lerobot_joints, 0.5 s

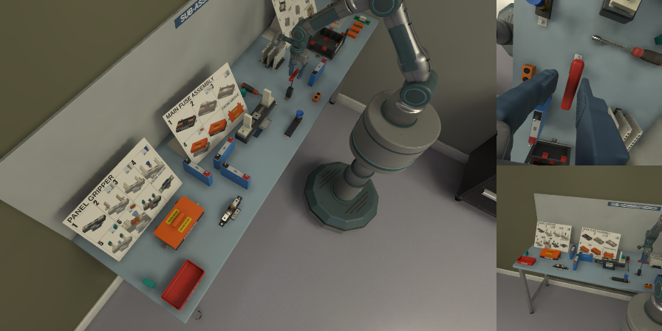R joints -19 37 103 2 41 91, 548 184 171, -2 1 -100, 96 29 -1, 34. Torso joints 306. Base. Camera -131 1174 1334, 32 -35 -88, -66 -75 6
{"j1.pos": -19.1, "j2.pos": 37.2, "j3.pos": 102.5, "j4.pos": 1.7, "j5.pos": 40.8, "j6.pos": 91.1, "grip.pos": 38, "t1.pos": 306.0, "forward.pos": 0.0, "left.pos": 0.0, "turn_left.pos": 0.0}

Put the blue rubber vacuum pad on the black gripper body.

{"j1.pos": -22.3, "j2.pos": 30.6, "j3.pos": 107.0, "j4.pos": 1.8, "j5.pos": 43.4, "j6.pos": 71.0, "grip.pos": 61, "t1.pos": 306.0, "forward.pos": 0.0, "left.pos": -0.1, "turn_left.pos": 0.0}
